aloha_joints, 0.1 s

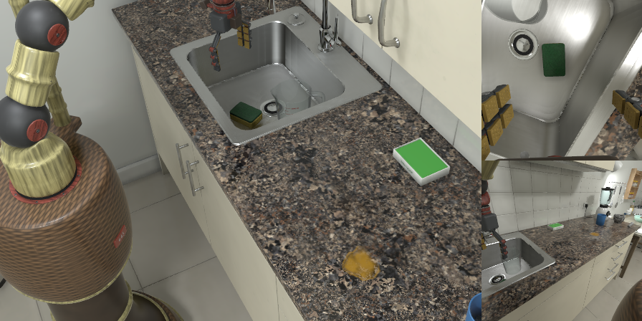R joints -69 34 27 68 0 50 86, 287 650 1006, 1 1 -100, -30 -95 -1, 125. Torso joints 327. Camera 973 -871 2252, -29 64 -71, 94 34 -8
[-1.197, 0.599, 0.468, 1.183, -0.007, 0.876, 1.507, 0.95, 0.327]

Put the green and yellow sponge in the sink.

[-1.197, 0.599, 0.463, 1.181, -0.006, 0.889, 1.506, 1.00, 0.327]
